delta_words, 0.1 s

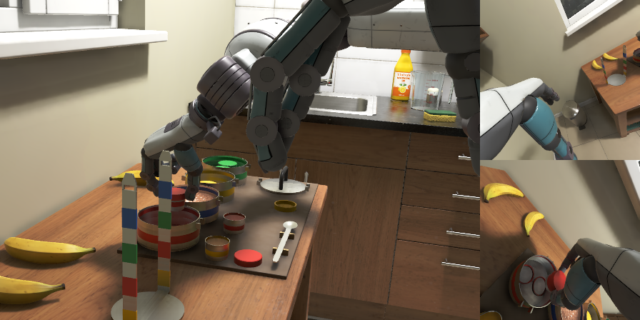R -114 342 1007, 8 94 32, -97 0 24, 28, tips 22 25 153, 23 90 155, 9 56 80. L 99 83 355, 0 100 0, 99 0 -10, 119, tips 22 14 152, 30 -130 154, 6 -130 154. Base. Camera 447, 1 26 96, 100 -5 0

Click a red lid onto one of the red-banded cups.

R down 22 close 15t502518496i502483496m500500500 L right 0 B500500500
